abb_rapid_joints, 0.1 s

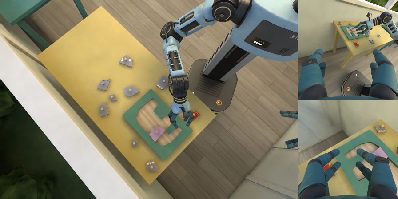R joints 9 41 -13 118 48 -68 86, 524 -204 112, 57 37 -73, 55 -84 0, 38, tips 19 -27 131, 19 27 131, -19 27 131, -19 -27 131. L joints -7 48 19 134 -84 74 -103, 406 187 248, 37 -77 -52, -77 -57 30, 112, tips 19 66 131, 19 -66 131, -19 -66 131, -19 66 131. Torso joints 680. Base. Camera 656 -310 976, -20 -9 -97, -38 92 -1
T_ROB_R: MoveAbsJ [9.3,40.5,-12.8,117.6,48.2,-68.2,85.5], vmax, fine, tool0;
T_ROB_R: g_MoveTo 38.5;
T_ROB_R: Set_thumb [18.6,-27.4,130.9];
T_ROB_R: Set_index [18.6,27.3,131.1];
T_ROB_R: Set_middle [-18.6,27.2,131.3];
T_ROB_R: Set_ring [-18.6,-27.3,131.2];
T_ROB_L: MoveAbsJ [-7.1,47.8,18.7,133.7,-84.4,74.4,-102.9], vmax, fine, tool0;
T_ROB_L: g_MoveTo 111.7;
T_ROB_L: Set_thumb [18.6,66.1,131.0];
T_ROB_L: Set_index [18.6,-66.2,131.0];
T_ROB_L: Set_middle [-18.6,-66.2,131.0];
T_ROB_L: Set_ring [-18.6,66.2,131.0];
Set_torso [679.8];
Set_base [0.0,0.0,0.0];

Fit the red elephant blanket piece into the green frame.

T_ROB_R: MoveAbsJ [1.9,40.9,-14.7,126.8,46.5,-66.7,85.8], vmax, fine, tool0;
T_ROB_R: g_MoveTo 38.2;
T_ROB_R: Set_index [18.6,27.4,131.1];
T_ROB_R: Set_middle [-18.6,27.2,131.2];
T_ROB_R: Set_ring [-18.6,-27.4,131.1];
T_ROB_L: MoveAbsJ [-7.1,47.8,18.7,133.7,-84.5,74.4,-102.9], vmax, fine, tool0;
Set_base [-0.1,0.0,0.0];
